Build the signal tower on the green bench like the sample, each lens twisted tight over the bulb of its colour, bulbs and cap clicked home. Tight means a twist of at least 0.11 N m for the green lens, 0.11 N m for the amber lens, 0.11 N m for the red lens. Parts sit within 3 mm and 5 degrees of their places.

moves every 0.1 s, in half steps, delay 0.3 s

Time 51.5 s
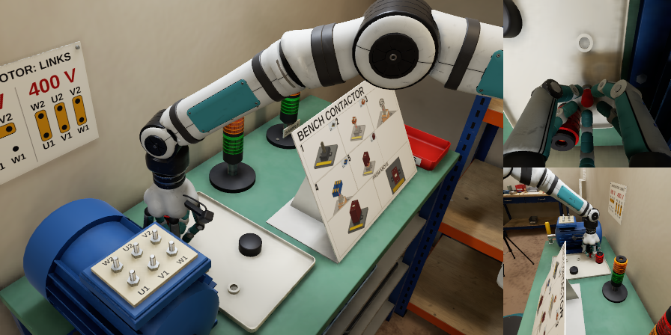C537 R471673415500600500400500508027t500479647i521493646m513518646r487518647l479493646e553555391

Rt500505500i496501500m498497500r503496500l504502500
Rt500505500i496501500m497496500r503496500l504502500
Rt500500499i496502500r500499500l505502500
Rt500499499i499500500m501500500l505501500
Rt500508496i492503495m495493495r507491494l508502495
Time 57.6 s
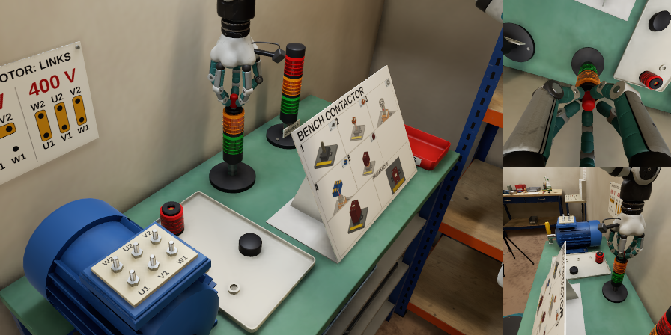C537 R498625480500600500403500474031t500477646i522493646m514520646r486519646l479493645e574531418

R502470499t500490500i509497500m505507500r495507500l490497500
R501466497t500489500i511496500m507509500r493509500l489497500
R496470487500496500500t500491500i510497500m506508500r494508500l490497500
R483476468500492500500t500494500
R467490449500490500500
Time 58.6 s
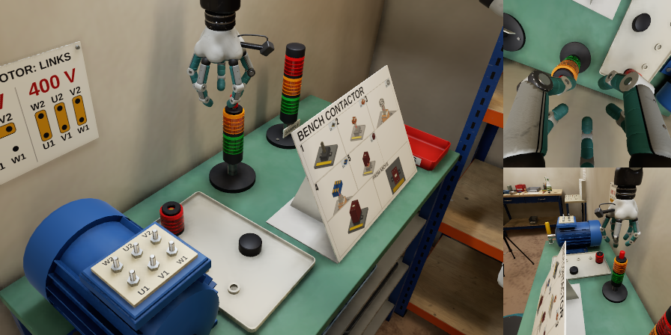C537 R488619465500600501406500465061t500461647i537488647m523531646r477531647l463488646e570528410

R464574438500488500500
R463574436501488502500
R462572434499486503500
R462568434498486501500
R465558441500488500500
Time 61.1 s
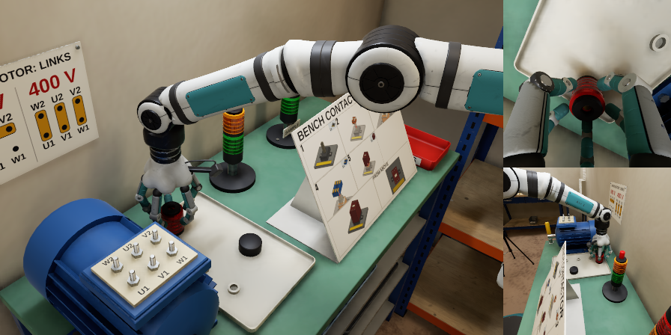C537 R467670431500600500418500442054t500465647i533489647m520528646r479528647l466489646e555567398

Rt500505500i495502500r503496500l504501500
Rt500499500i500500499m500501500r500500499l504501500
R504498500t500508497i489503495m494492496r507491495l509503496
Rt500522489i470509483m482475484r519474483l528509485
Rt500534479i456514467m473463468r527463467l542514469
R504490500t500536475i454515461m472461462r529460461l545515463
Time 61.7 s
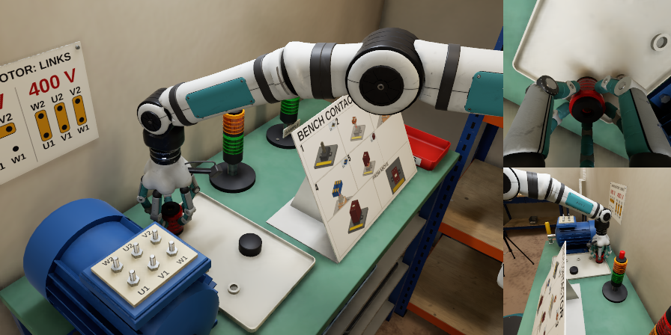C537 R466670431500600500418500442047t500469647i530491647m519526647r481526647l470490647e555568398

R504478500i455515462m473462463r528461462
R507458505t500535476i455514463r528460462l544515464
R515440517500498500500t500534477
R524426533500494500500
R536420547500490500500
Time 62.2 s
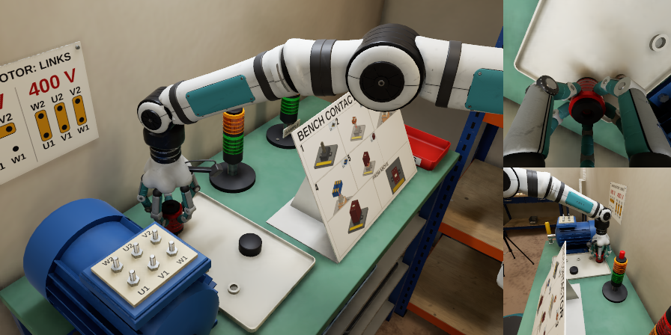C537 R467668431500600500418500442042t500472645i527492645m517524646r483525646l472491645e555563398

R540416556500488500500
R542416560500488500500
R541416558500488500500
R540414556500488500500
R539412554500488500500
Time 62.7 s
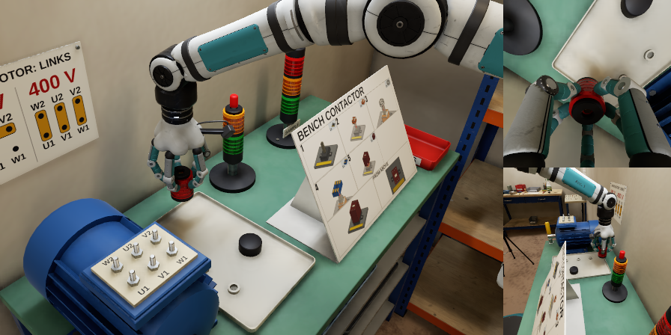C537 R474648443499600500423500436042t500472645i527492646m517524646r483525646l472491645e560542403

R538412553499488498500
R539414554501488497500
R541418558502488499500
R543424562500488500500
R545436567500488500500
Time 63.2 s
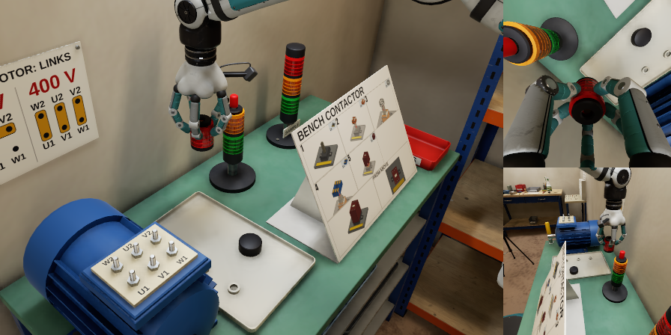C537 R484625458500600500431500428042t500472645i527492646m517524646r483525646l472491645e569529408

R544452565500488500500
R540470556500490500500i456514464r527459462l543516464
R529484542500492500500
R519498526500494500500
R512506512500496500500
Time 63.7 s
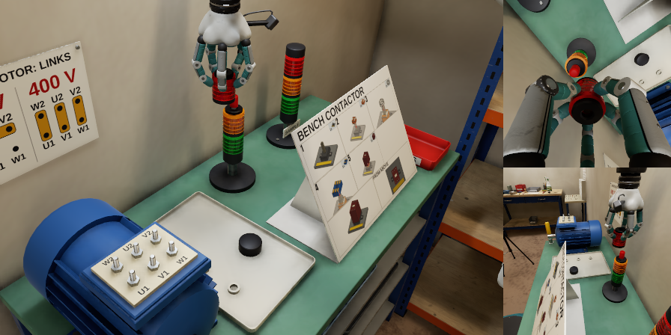C537 R495608475500600500440500420042t500472645i527492646m517524646r483525646l472491645e575525414

hold
hold
hold
R502508499
R502520499
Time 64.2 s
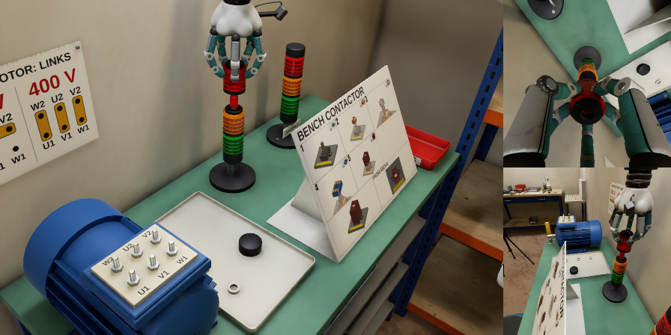C537 R498608480500600500443500418042t500472645i527492646m517524646r483525646l472491645e576525416

R504532498
R504534498
R504530498
R502524499
R504520498
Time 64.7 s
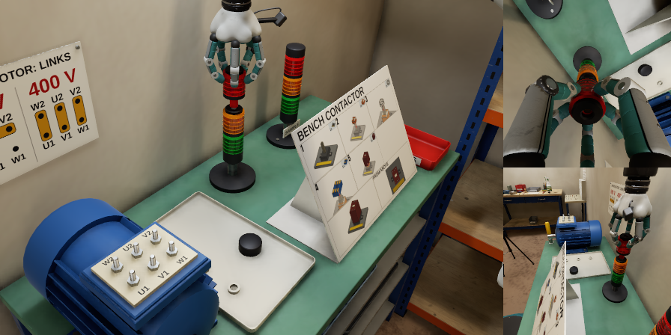C537 R498614480500600500443500418042t500472645i527492646m517524646r483525646l472491645e576527417

R504518500
R503514501
R503512501
hold
R504506500
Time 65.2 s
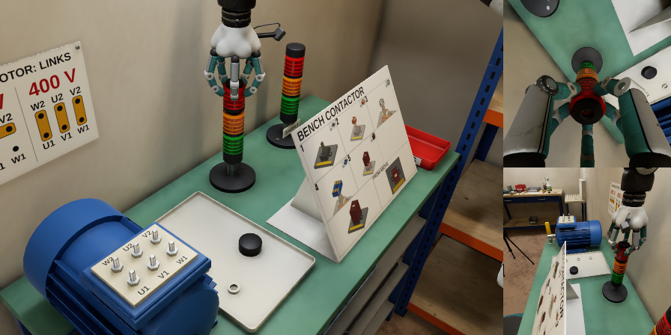C537 R498620480500600500443500418042t500472645i527492646m517524646r483525646l472491645e575530417

hold
hold
R502506499500528500500
R504506498500560500500
R504506498500584500500
R504506498500598500500
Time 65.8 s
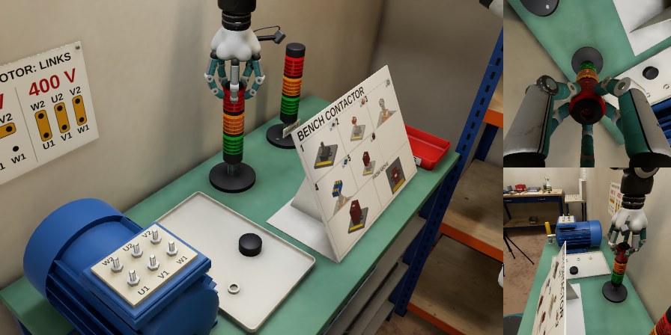C537 R498621480499600500441500419042t500472645i527492645m517524645r483525646l472491645e575530417

R504506498500604500500
R502506499500606500500
R502506499499606498500
R502506499500606500500i456515465r526459462l543517464
R502506499500606500500
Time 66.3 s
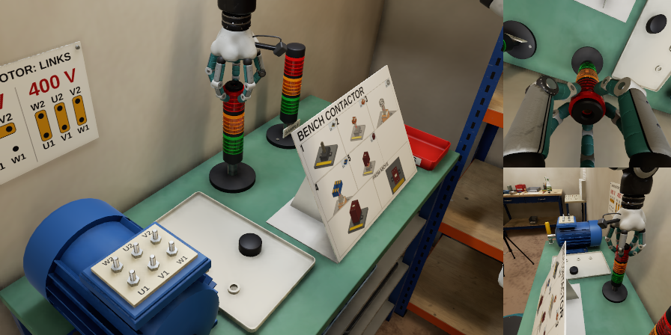C537 R498621479499600501400500490042t500472645i527492645m517524645r483525646l472491645e575530417

R502506499500606500500
R503506501500606500500
R503506501500606500500
R503506501500606500500
R503506501500606500500
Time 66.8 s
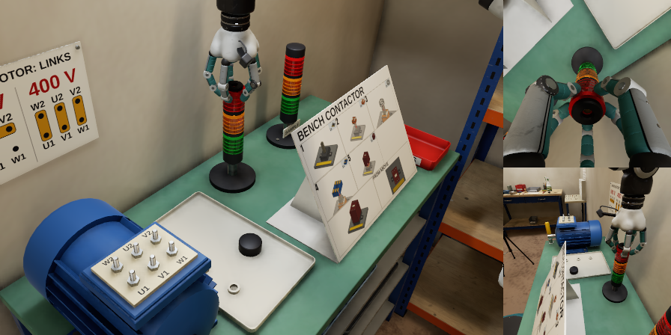C537 R498621479500600500437500578042t500472645i527492645m517524645r483525646l472491645e574530417

R503506501500600500500
R503506501500584500500
R503506501500566500500
R503506501500552500500
R503506501500544500500
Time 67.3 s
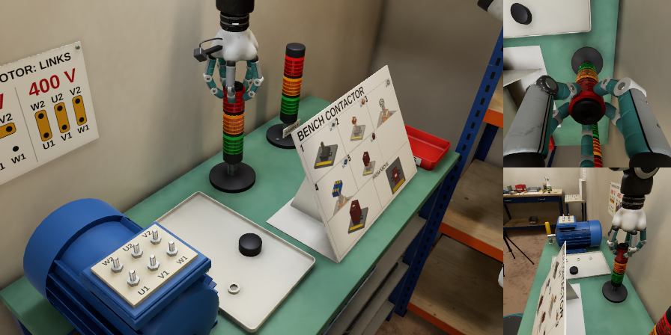C537 R498621479500600500526500597042t500472645i527492645m517524645r483525646l472491645e574531417

R503506501500536500500
R503506501500530500500
R503506501500524500500t500534478m471463463r525458462l544515463
R503506501500522500500
R505506502500522500500i457519465r522456462l544512464
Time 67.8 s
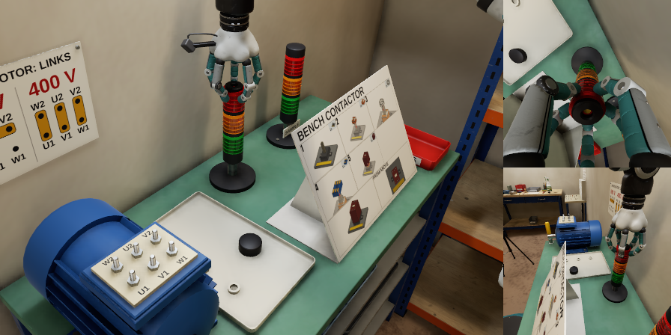C537 R498621479501600500563500578042t500472645i527491645m519523645r484526646l472493645e574531417

R503498501500498500500
Rm467465463l545510464
hold
hold
hold
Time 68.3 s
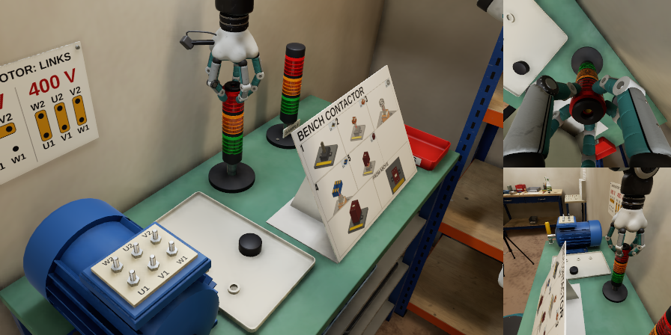C537 R497621479500600500568499573042t500472645i527490646m519523645r484526646l472493645e574531417

R504496500498496501500t500530482i462517471m473467470r520460469l540511471
R504496500498492501500t500513494i482509491m486484491r510481491l519505491
Rt500499500i499500500m500499500r501500500l500501500
R504496500i500499500m501500500r501501500l500501500
R504496500500500500500
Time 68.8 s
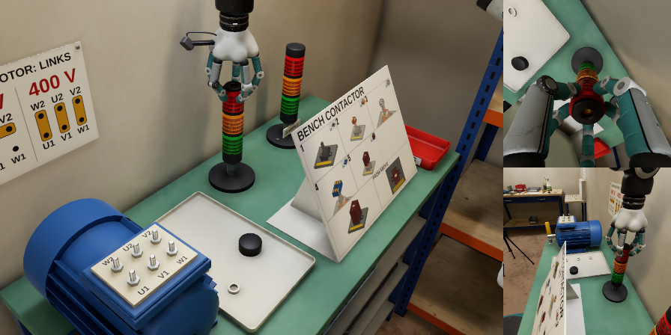C537 R497621479500600500566500576043t500472646i527491646m518523646r483525646l472492646e574531417

Rt500500499i500500499m500500499r500500499l500501499
Rt500499499i501500499m501501499r500501499l499501499
Rt500495499i506498499m503505499r497505499l495499499
Rt500492500i508498500m504507500r495506500l493497500
Rt500493501m503505501r495504501
R502498499t500497501m501503501r497501501l497498501
R502488499t500499501i501500501
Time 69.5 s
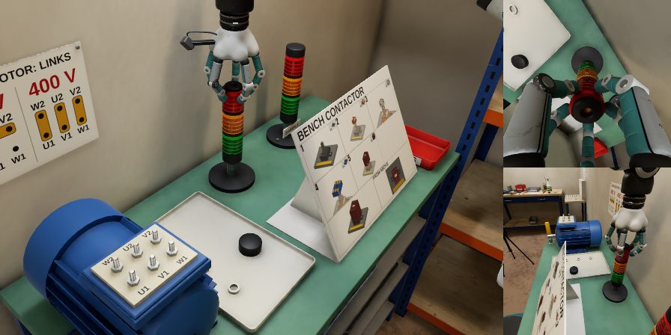C537 R498621479500600500565500576052t500466645i532489646m521527645r482529646l467491645e574531417

R502474499
R504460498
R505454497
R505454487
R506464471
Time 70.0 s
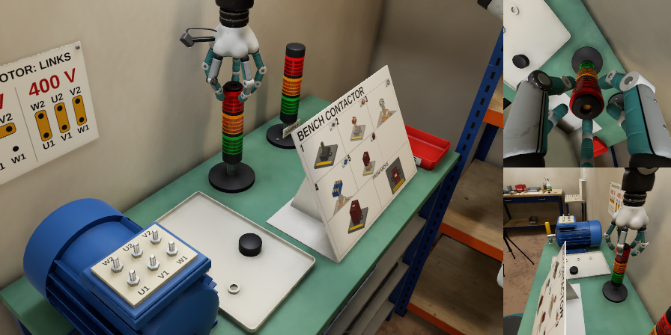C537 R498618479500600500565500576062t500461647i537487647m523531646r478532647l463488646e575529417

R507476441
R509488416500502500500t500501500i499501500r500499500l501500500
R507508404m499499500
R503530403
R500550411
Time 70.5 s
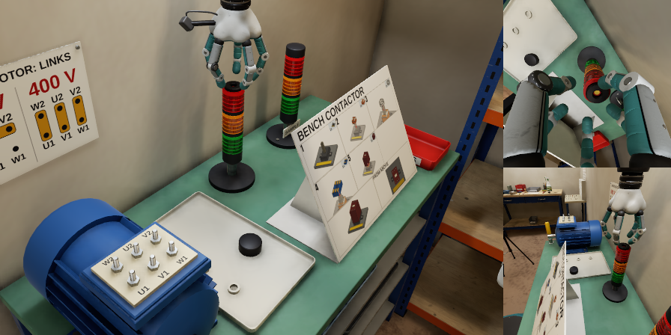C537 R498609470500600500565500576062t500461647i537488647m523531646r478532647l463488646e578516410

R497564419
R496574427498502501500
R496580431
R500584436
R505584440
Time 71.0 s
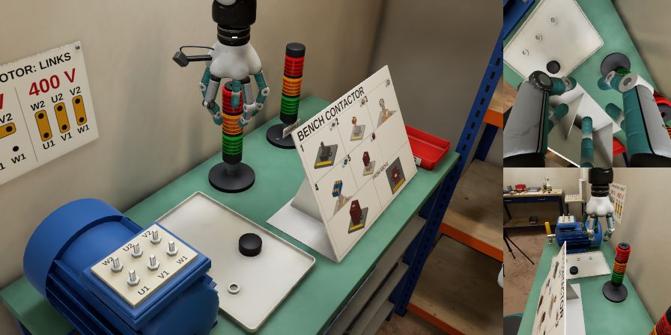C537 R498621446500600500566500575060t500462647i536488647m522530646r478531647l464488646e576511400

R513586443500502500500
R521586446
R533582449
R543574455
R545562465
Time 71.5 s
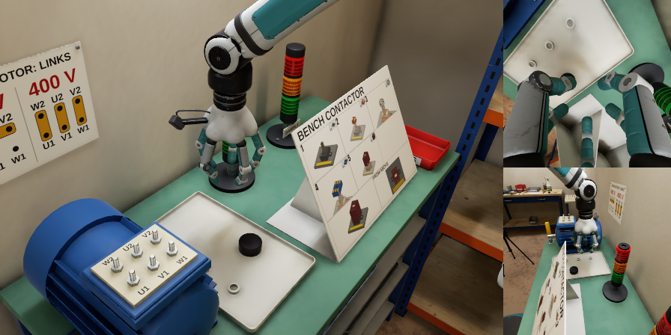C537 R499645429501600500567500574060t500462647i536488647m522530646r478531647l464488646e569517396

R542550476
R531534485500502500500
R518524491
R509512496
hold
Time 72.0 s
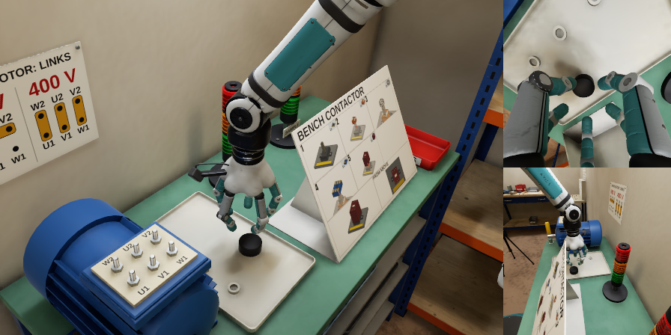C537 R509663419500600500568500574060t500462647i536488647m522530646r478531647l464488646e567520395

hold
hold
R501506502
R501518502
R501530502
R500536500
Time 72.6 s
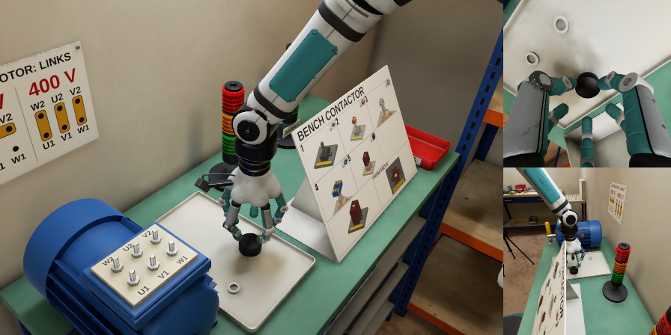C537 R510665418500600500568500573060t500462647i536488647m522530646r478531647l464488646e566521395

R502538499
R502532499t500502500i498501500m499499500r501498500l501500500
R503522501t500505500i495502500m497497500r503496500l504501500
R504514500t500505500r503496500
R503506501t500505500i495501500m498497500r503496500l504501500
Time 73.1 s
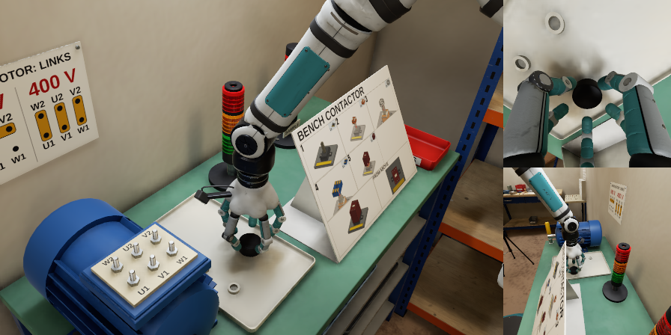C537 R510675418501600500568500573060t500462647i536488647m522530646r478531647l464488646e563528396

Rt500505500i495501500m498496500r503496500l504501500
Rt500505500i495501500m498496500r503496500l504501500
Rt500505500i495502500m498496500r503496500l504501500
Rt500500499i499500499m497496500r500500499l504501500
Rt500502499i498501499m499500500r501498499l500501500
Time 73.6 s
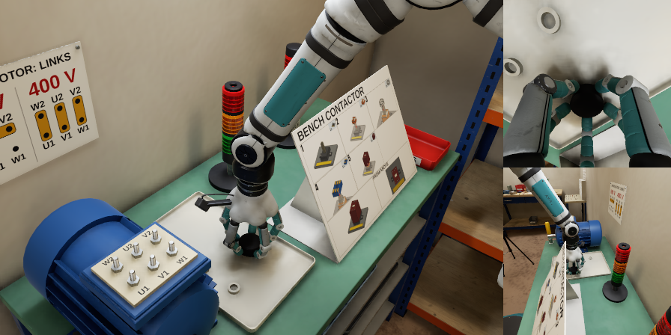C537 R510678418501600500568500573047t500469647i530490647m519526646r481526647l469490646e562530397

Rt500516493i479507490m488484491r513482490l519506491
Rt500529484i462512475m478470476r524467475l536512476
R503496501t500537475i453515460m472461461r530460460l546515462
R503484501l544514463
R501470502m473462463l544513464
R492450506t500535476m472462463r528460461
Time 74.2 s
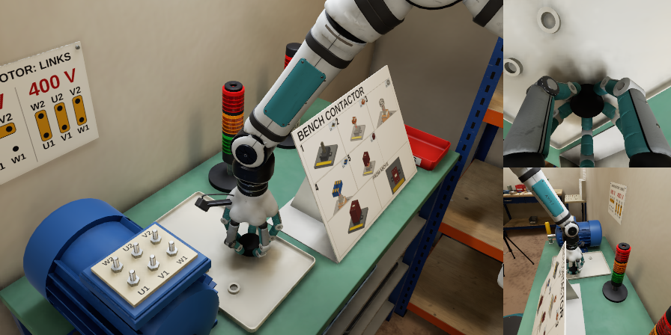C537 R510677418501600500568500573041t500473646i526492646m517523646r483524646l473491646e562530397

R483432515
R471418527
R463412538
R460410546
R464408550
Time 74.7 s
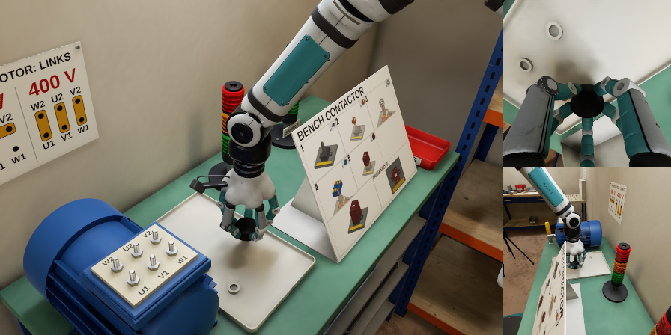C537 R506663422500600500568500573041t500473646i526492646m517523646r483524646l473492645e566522396

R477408553
R486406555
R494408558
R500408560
R507412565
